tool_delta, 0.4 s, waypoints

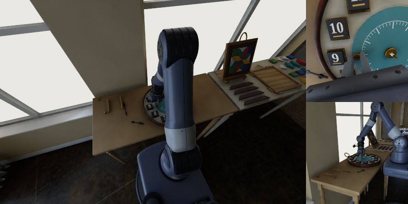R 29 681 473, -1 100 0, 88 1 47, 18. Base. Camera 734, 0 81 58, 100 0 0

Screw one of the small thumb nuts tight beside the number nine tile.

R500500499500500507510 B500500500
